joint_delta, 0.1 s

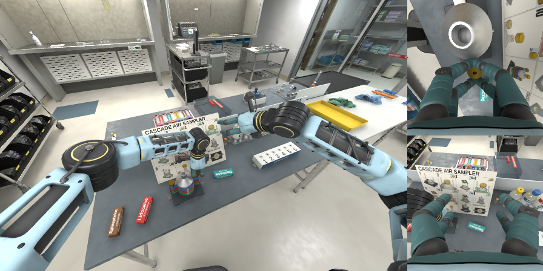R joints 55 62 -46 128 53 -63 126, 542 -159 381, 74 35 -57, 42 -91 0, 83, tips 19 -50 131, 19 49 131, -19 49 131, -19 -49 131. L joints 83 3 -105 65 89 -77 -111, 497 -11 129, -1 7 -100, 100 9 -1, 0, tips 20 1 129, 19 -7 131, -19 -2 129, -19 5 129. Torso joints 842. Base. Camera 136 -10 698, 73 -7 -67, -10 -100 0

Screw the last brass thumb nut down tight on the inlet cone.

R501499500499501499500499t500500500i500500500m500500500r500500500 L501502501499502499106501t499495498i500512494m500508496r500491496 B500500500
